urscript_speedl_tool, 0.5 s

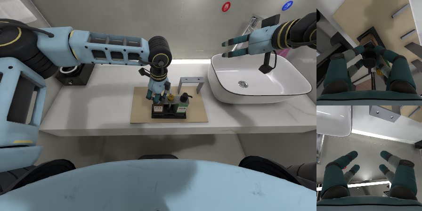R 279 232 384, -25 64 72, -94 1 -33, 49, tips 19 -33 131, 19 32 131, -19 33 131, -19 -32 131. L 0 406 280, -1 100 0, 58 0 82, 21, tips 19 18 130, 19 -18 130, -19 -18 130, -19 18 130. Camera 563, 0 86 50, 100 0 0

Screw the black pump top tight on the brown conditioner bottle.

speedl(in_tool([0.000, 0.000, 0.000, 0.00, 0.00, 0.00]), a=5) # right
rq_move(142) # right
set_thumb([0.000, 0.000, 0.000]) # right
set_index([0.000, 0.000, 0.000]) # right
set_middle([0.000, 0.000, 0.000]) # right
set_ring([0.000, 0.000, 0.000]) # right
speedl(in_tool([0.000, 0.000, 0.000, 0.00, 0.00, 0.00]), a=5) # left
rq_move(237) # left
set_thumb([0.000, -0.010, 0.002]) # left
set_index([0.000, 0.008, 0.002]) # left
set_middle([0.000, 0.006, 0.002]) # left
set_ring([0.000, -0.008, 0.002]) # left
